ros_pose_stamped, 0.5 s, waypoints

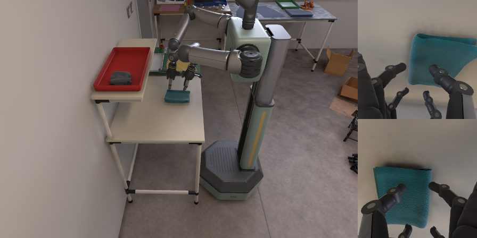R 505 -194 70, 16 9 -98, 2 -100 -9, 40, tips 0 -30 145, 23 103 129, 0 28 147, -23 102 129. L 394 -195 68, 30 -3 -95, 2 100 -3, 41, tips 0 30 145, 23 -97 134, 0 -28 146, -23 -102 129. Base. Camera 366 1243 1039, 4 -74 -67, -100 -3 -2
right_pose: {position: {x: 0.5048, y: -0.1941, z: 0.0700}, orientation: {x: -0.996, y: -0.005, z: -0.079, w: 0.044}}
right_gripper: {position: 0.0401}
right_thumb: {thumb_x: 0.0000, thumb_y: -0.0296, thumb_z: 0.1450}
right_index: {index_x: 0.0230, index_y: 0.1028, index_z: 0.1290}
right_middle: {middle_x: 0.0000, middle_y: 0.0281, middle_z: 0.1466}
right_ring: {ring_x: -0.0230, ring_y: 0.1024, ring_z: 0.1291}
left_pose: {position: {x: 0.3939, y: -0.1953, z: 0.0684}, orientation: {x: 0.007, y: 0.988, z: -0.014, w: 0.154}}
left_gripper: {position: 0.0407}
left_thumb: {thumb_x: 0.0000, thumb_y: 0.0304, thumb_z: 0.1453}
left_index: {index_x: 0.0230, index_y: -0.0975, index_z: 0.1336}
left_middle: {middle_x: 0.0000, middle_y: -0.0280, middle_z: 0.1464}
left_ring: {ring_x: -0.0230, ring_y: -0.1024, ring_z: 0.1292}
base: {forward: 0.0000, left: 0.0000, turn_left: 0.000}

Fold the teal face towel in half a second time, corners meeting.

right_pose: {position: {x: 0.5041, y: -0.1937, z: 0.0699}, orientation: {x: -0.996, y: -0.005, z: -0.078, w: 0.043}}
right_gripper: {position: 0.0403}
right_thumb: {thumb_x: 0.0000, thumb_y: -0.0295, thumb_z: 0.1451}
right_index: {index_x: 0.0230, index_y: 0.1019, index_z: 0.1295}
right_middle: {middle_x: 0.0000, middle_y: 0.0279, middle_z: 0.1466}
right_ring: {ring_x: -0.0230, ring_y: 0.1022, ring_z: 0.1294}
left_pose: {position: {x: 0.3939, y: -0.1934, z: 0.0676}, orientation: {x: 0.006, y: 0.988, z: -0.015, w: 0.154}}
left_gripper: {position: 0.0401}
left_thumb: {thumb_x: 0.0000, thumb_y: 0.0306, thumb_z: 0.1451}
left_index: {index_x: 0.0230, index_y: -0.1023, index_z: 0.1288}
left_middle: {middle_x: 0.0000, middle_y: -0.0285, middle_z: 0.1471}
left_ring: {ring_x: -0.0230, ring_y: -0.1027, ring_z: 0.1289}
base: {forward: 0.0002, left: 0.0002, turn_left: 0.000}
